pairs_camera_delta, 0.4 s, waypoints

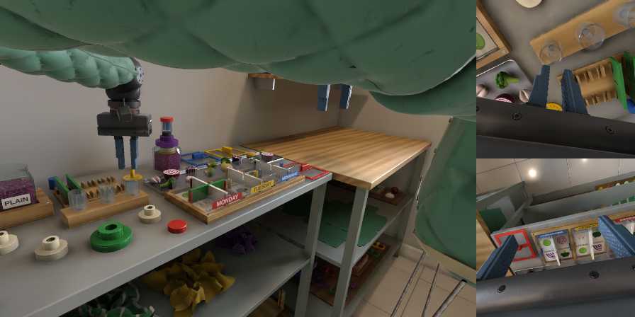R 235 -132 677, -6 96 29, -69 17 -71, 110. L -268 13 670, -6 96 28, -99 -1 -15, 18. Base. Camera 1164, 6 -96 -29

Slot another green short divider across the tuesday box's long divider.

R: position x=+0 y=+0 z=+0 | L: position x=-94 y=-1 z=-5 rotation rx=+1.4 ry=-24.1 rz=-6.7 | base forward=+0 left=+0 turn_left=+0.0
